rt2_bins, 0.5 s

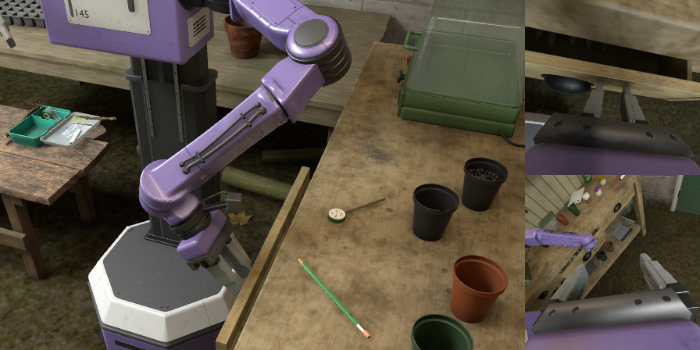R 439 -39 419, 39 72 -58, 75 -61 -26, 94. L 458 414 77, 0 62 -79, 100 0 0, 32. Camera 1062 655 776, -77 -26 -59, -33 95 1

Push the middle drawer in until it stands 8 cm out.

0 128 128 128 128 128 128 0 128 136 128 128 128 128 168
